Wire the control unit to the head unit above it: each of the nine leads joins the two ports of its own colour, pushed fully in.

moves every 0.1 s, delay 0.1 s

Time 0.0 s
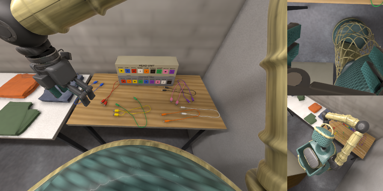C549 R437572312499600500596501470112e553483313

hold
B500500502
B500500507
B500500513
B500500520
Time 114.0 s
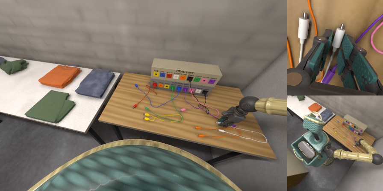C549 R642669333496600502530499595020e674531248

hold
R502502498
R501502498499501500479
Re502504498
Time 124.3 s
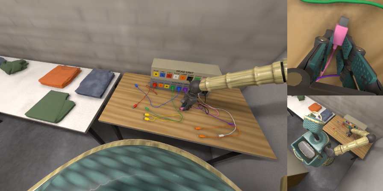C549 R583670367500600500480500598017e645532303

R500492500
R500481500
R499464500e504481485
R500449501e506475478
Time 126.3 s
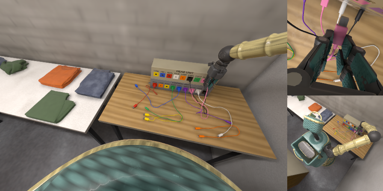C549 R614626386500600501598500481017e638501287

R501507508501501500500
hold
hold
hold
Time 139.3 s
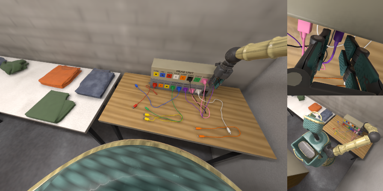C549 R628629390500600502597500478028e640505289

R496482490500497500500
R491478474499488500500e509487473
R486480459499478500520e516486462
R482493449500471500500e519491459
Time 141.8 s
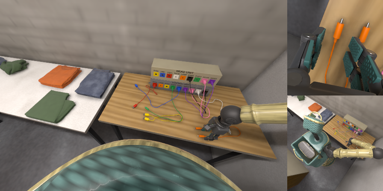C549 R600661311499600500507500600038e664516258

R501515502
R502520502e503515513
R501518500
R500512499
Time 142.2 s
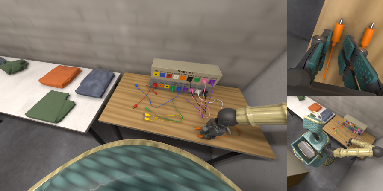C549 R601668312499600499507501600024e664520263

R500505500
R499501500
R499501500500500500476
hold
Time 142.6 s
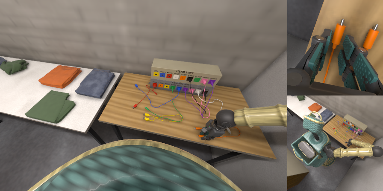C549 R601670312500600500507500600024e665522265

R499501500500500500500
hold
hold
hold
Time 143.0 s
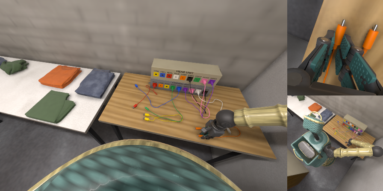C549 R601670312500600500507500600013e665522265

R500500499
hold
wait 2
R500492500
R500481500500501500500
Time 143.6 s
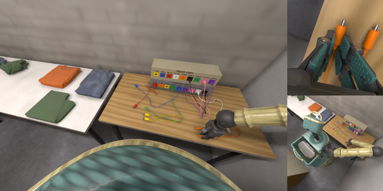C549 R601670312500600500507500600013e665522265

R499464501500507500500e499479474
R498448502500514500500e498473463
R497438505500521500500e494468461
R496435510499526500500e491467464
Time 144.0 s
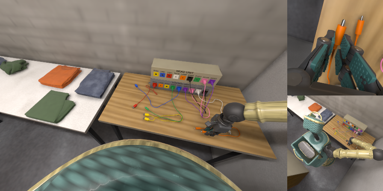C549 R601652312499600501522499598013e664513254

R494436517499527500500e486468474
R492439525499528500500e482468487
R488447537500528500500e476469508
R483458548500528500500e471471527
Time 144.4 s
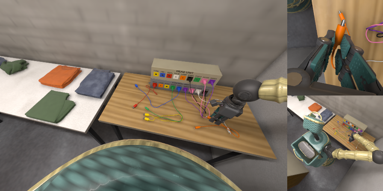C549 R598625321499600501559500581013e659499242

R478470557500528500500e465474543
R475481561500528500500e462479551
R473490562501528500500e460485556
R471496562501528500500e458490557
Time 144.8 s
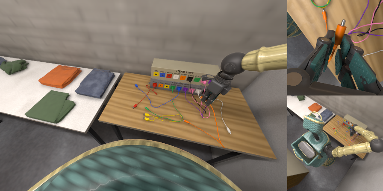C549 R589613345500600500587500550013e644488259

R471502563501527500500
R472508564502527500500
R478515563502528500500e459508555
R484521561502527500500e464516552
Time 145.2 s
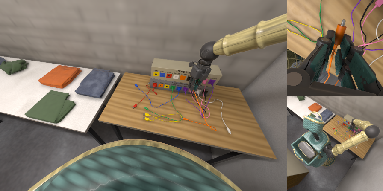C549 R577615372500600500599500510013e625485284

R493527556502523500500e471522547
R500530549502518500500
R503524534501510500500
R504516520
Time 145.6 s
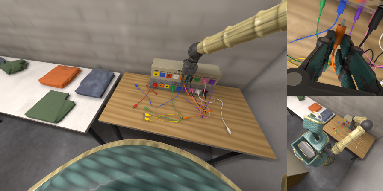C549 R574626395500600501598500479013e612494305

R503508508
hold
R501500500
hold
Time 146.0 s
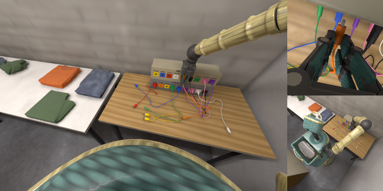C549 R575629399500600501598500478013e610498310

hold
hold
hold
R500500501500501500500
R500500503501502500500
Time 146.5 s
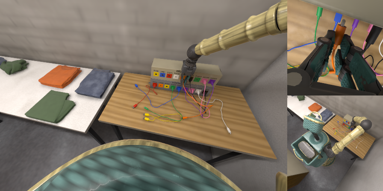C549 R575629399500600501598500478013e610498310

R500500505
R500499505
R501499505
R501499505
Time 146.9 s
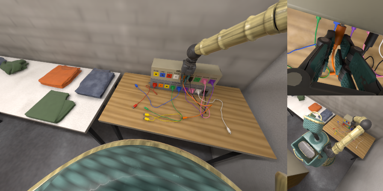C549 R575629401500600502597500477013e610499310

R501500505
R502500506
R502500507
R503500508
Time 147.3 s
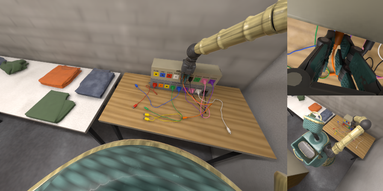C549 R576629402500600502597500477013e610500311

R503500509
R503500510
R502500510
R503500512
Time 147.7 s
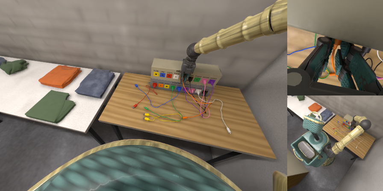C549 R576629404500600501597500477013e610501313

R504500514
R504500516
R500502503500500500500
R501502502502500500500
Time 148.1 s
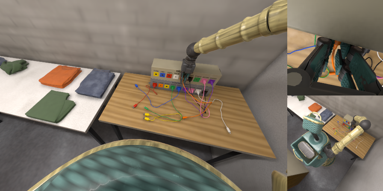C549 R576629405500600499597500477013e610502314

hold
hold
R500501503
hold
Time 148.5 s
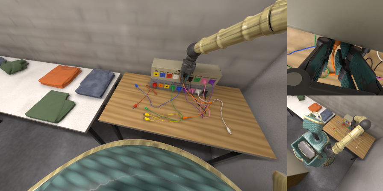C549 R576629404500600500597500477013e609501312

hold
hold
R501500502502501499500
R500500501502501499515
R500500500
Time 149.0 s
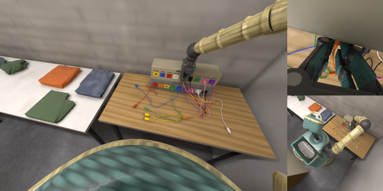C549 R576629403500600501597500477013e609500312

R500500499
R500499499
R499496498
R498489496
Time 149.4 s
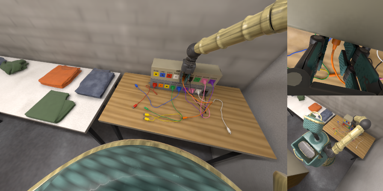C549 R576629403501600502597500476028e608499312

R498481492500498500500
R500472479500489500500e515484477
R502468466500478500520
R505476455501467501500
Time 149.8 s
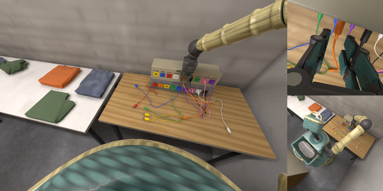C549 R576622398501600502599500483028e611494305

R506488449501460501500e542495458
R508499446501458501500e546504459
R509507447501457501500e547511462
R510516448500456501500e545518467
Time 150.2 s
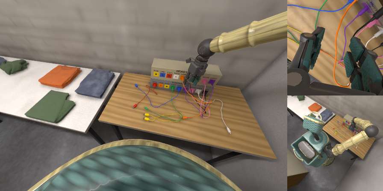C549 R578615378498600505593500538048e628491287

R509523451500457501500e542524473
R507533458500457501500e538530481
R506541465500457501500e533535491
R504548474500457502500
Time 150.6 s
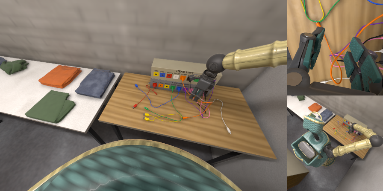C549 R582625357495600504550499586048e646500276

R503551482500459502500
R502554488500468501500e511536518
R500552493500478501500e505532522
R500541496500489500500e501523519
